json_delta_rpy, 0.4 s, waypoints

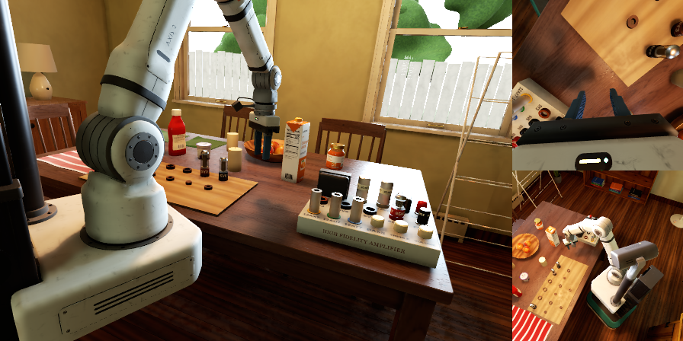R 511 112 150, 0 -1 -100, 26 97 -1, 45. Base. Camera -117 -536 400, 65 69 -32, 74 -67 6

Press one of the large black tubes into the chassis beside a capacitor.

{"arm": {"position": {"x": -46.9, "y": 141.3, "z": 0.2}, "rotation": {"roll": 0.6, "pitch": 0.0, "yaw": 2.9}}, "base": {"forward": 0.2, "left": 0.1, "turn_left": 0.0}}
